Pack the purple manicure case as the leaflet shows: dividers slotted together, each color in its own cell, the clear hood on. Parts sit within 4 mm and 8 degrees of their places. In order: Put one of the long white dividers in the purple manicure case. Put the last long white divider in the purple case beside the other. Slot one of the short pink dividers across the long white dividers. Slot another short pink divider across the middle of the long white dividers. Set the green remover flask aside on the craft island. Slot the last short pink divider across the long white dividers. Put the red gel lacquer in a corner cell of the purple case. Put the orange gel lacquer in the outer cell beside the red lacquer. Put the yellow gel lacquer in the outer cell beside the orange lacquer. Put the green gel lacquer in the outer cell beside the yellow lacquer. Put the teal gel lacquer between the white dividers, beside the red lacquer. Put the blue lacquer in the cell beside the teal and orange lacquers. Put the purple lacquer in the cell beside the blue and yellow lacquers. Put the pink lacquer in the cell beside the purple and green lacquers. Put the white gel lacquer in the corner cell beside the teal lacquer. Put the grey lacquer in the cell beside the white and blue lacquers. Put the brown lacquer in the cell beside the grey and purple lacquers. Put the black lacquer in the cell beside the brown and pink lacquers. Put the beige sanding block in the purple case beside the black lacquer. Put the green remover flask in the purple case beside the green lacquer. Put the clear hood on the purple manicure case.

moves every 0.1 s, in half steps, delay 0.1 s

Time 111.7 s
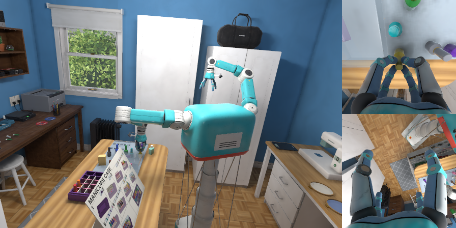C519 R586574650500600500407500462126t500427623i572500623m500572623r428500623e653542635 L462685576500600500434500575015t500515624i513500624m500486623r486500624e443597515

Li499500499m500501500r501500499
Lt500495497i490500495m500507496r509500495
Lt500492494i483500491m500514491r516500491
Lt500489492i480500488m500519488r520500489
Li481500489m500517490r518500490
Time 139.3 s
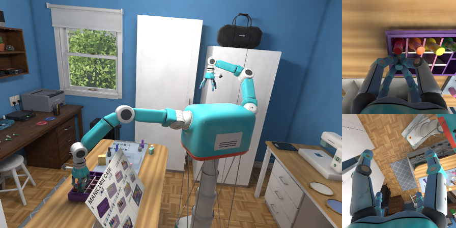C519 R586574650500600500407500462126t500427623i572500623m500572623r428500623e653542636 L399685466500600500434500576013t500513623i513500624m500487623r487500624e448590499

L500486500t500504499i503500499m500497499r496500499
L502474500t500506500i507500500m500493500r493500500
L504464508i506500500
L504456522
L507462550r498500500e528446477
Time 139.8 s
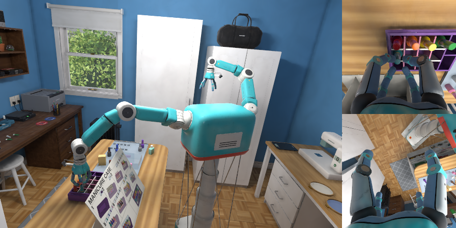C519 R586574650500600500407500462126t500427623i572500623m500572623r428500623e653542636 L399679467500600500435499576026t500520623i520500623m500481623r480500623e450584497

L512472576
L512478594
L510484602
L514494600
L514498602
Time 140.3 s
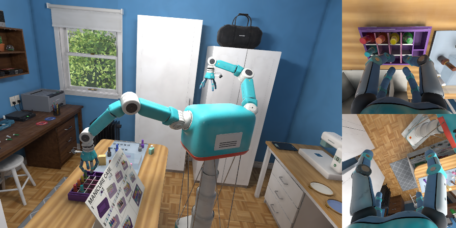C519 R586574650500600500407500462126t500427623i572500623m500572623r428500623e653542636 L402673490499600500435499576028t500520623i521500623m500479623r479500623e457572493

L514498602
L514498602
L514498604
L514498604
L514500602
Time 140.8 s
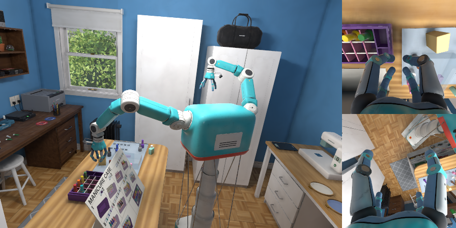C519 R586574650500600500407500462126t500427623i572500623m500572623r428500623e653542636 L406673518500600501435499576028t500520623i521500623m500479623r479500623e456570495

L514500602
L514500604
L514498602
L514498604498500500500
L514498604
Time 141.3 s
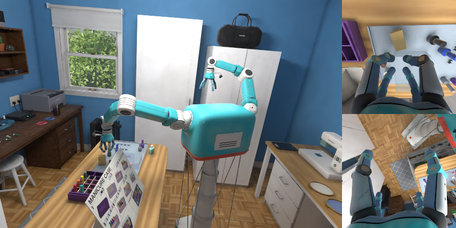C519 R586574650500600500407500462126t500427623i572500623m500572623r428500623e653542636 L410673547500600500435500576028t500520623i521500623m500479623r479500623e451578500

L514500602
L514500600e477544548
L514502596e479542556
L512502590
L512506576
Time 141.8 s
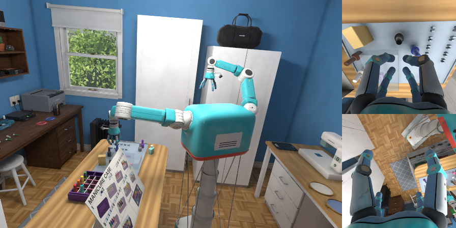C519 R586574650500600500407500462126t500427623i572500623m500572623r428500623e653542636 L414674574500600500435501576028t500520623i521500623m500479623r479500623e444590513

L509508560
L505512536
L502512516
hold
hold
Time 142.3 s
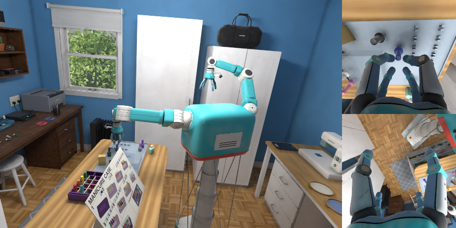C519 R586574650500600500407500462126t500427623i572500623m500572623r428500623e653542636 L416677586500600500435501576028t500520623i521500623m500479623r479500623e442598523

hold
hold
hold
L500506498
L502516496
L502526496
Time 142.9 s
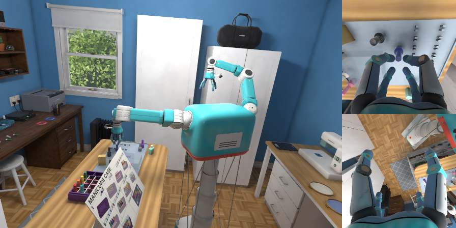C519 R586574650500600500407500462126t500427623i572500623m500572623r428500623e653542636 L416678586500600500435500576028t500520623i521500623m500479623r479500623e442598523

L500532496
L500528498
L500518498
L500508498
hold
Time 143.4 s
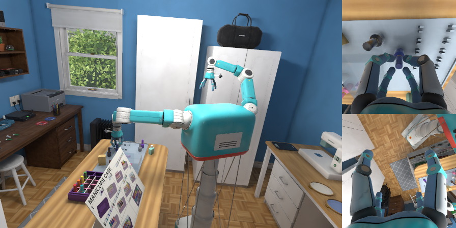C519 R586574650500600500407500462126t500427623i572500623m500572623r428500623e653542636 L415685585500600500435500576028t500520623i521500623m500479623r479500623e442602524

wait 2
Lt500496500i496500500m500505500r505500500
hold
Lt500496500i496500500m500505500r505500500
Lt500496501i495500500m500505500r506500500
Lt500496500m500505500r506500500
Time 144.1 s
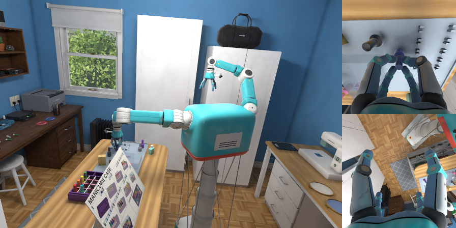C519 R586574650500600500407500462126t500427623i572500623m500572623r428500623e653542636 L416685585500600500435500576019t500516623i517500623m500484623r484500623e442602524

Lt500496500i495500500m500505500r506500500
Lt500495500i495500500m500506500r506500500
Lt500499499i498500499m500503498r503500498
Lt500495497i492500496m500509495r510500495
Lt500491494i486500492m500515491r515500490
Lt500488493i484500490m500517490r518500489
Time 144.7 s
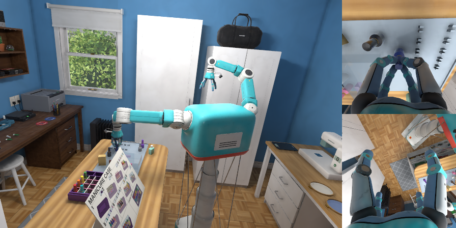C519 R586574650500600500407500462126t500427623i572500623m500572623r428500623e653542636 L416685585500600500435500576012t500513623i514500623m500488624r488500624e442602524

Lt500489494i484500491
L502490500
L502478500t500493497i489500495m500511494r512500494
L500458494
L498436482
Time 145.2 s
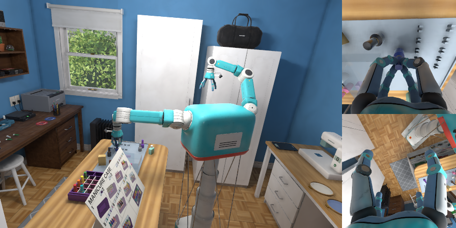C519 R586574650500600500407500462126t500427623i572500623m500572623r428500623e653542636 L416684585500600500435500576011t500512623i513500623m500488623r489500623e442601524

L495426464502498500500i489500494
L493430440
L490444420
L488458408
L488474398
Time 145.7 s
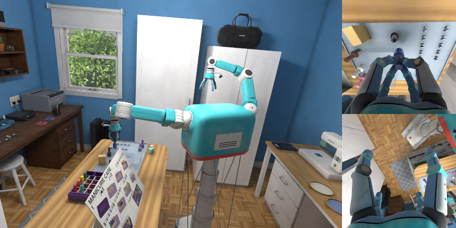C519 R586574650500600500407500462126t500427623i572500623m500572623r428500623e653542636 L413666571500600501434499575011t500513623i513500623m500488623r489500623e446585508

L486486394
L486492392
L486496390
L486496390
L486496390
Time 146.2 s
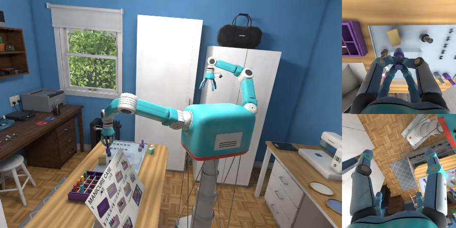C519 R586574650500600500407500462126t500427623i572500623m500572623r428500623e653542636 L409664542500600501434500575011t500513623i513500623m500488623r489500623e455572497

L486496390
L486496390e520484478
L486498390
L486498392
L486496390
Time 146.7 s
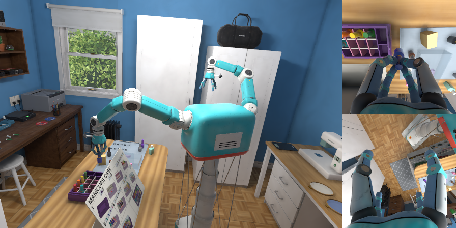C519 R586574650500600500407500462126t500427623i572500623m500572623r428500623e653542636 L405664515500600501434499575011t500513623i513500623m500488623r489500623e460567492

L486496390
L486500392498502498500
L486504396
L488516410500500500500
L493532430
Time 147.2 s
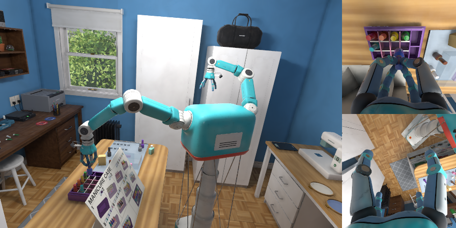C519 R586574650500600500407500462126t500427623i572500623m500572623r428500623e653542636 L401665485501600500434501575011t500513623i513500623m500488623r489500623e460569490

L495536456
L496530482
L498518494
L502506498
hold
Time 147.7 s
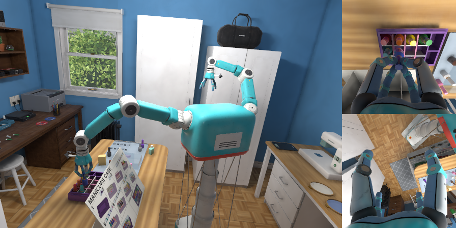C519 R586574650500600500407500462126t500427623i572500623m500572623r428500623e653542636 L399673475500600500434500575011t500513623i513500623m500488623r489500623e455576492

hold
hold
hold
L502504500
L504512500502500502500
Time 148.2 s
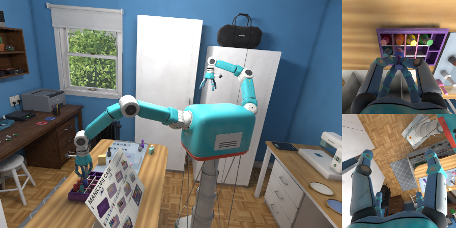C519 R586574650500600500407500462126t500427623i572500623m500572623r428500623e653542636 L400673475500600500434500575011t500513623i513500623m500488623r489500623e456576492

L504520500
L502524500
L500532500
L498538498
L500534500
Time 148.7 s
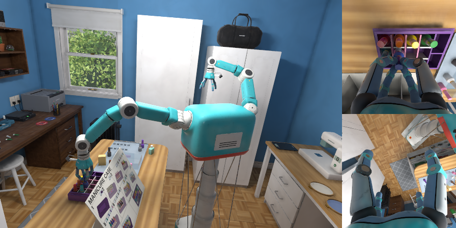C519 R586574650500600500407500462126t500427623i572500623m500572623r428500623e653542636 L400679475499600501434499575011t500513623i513500623m500488623r489500623e453579494

L500522500
L500508498
L502500498
hold
Lt500492496i489501495m500510495r512501494
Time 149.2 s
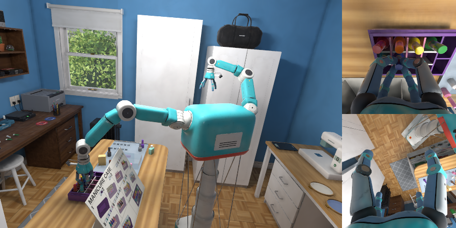C519 R586574650500600500407500462126t500427623i572500623m500572623r428500623e653542636 L400685475499600501434499575011t500513623i513500623m500488623r489500623e451584497

L500498500t500494497i492501496m500508496r509501495
Lt500498499i497500499m500503499r503500499
L500496500t500501500i501500500m500499500r499500500
L500494500t500502500i502500500m500498500r498500500
L500492500t500503500i503500500m500497500r497500500
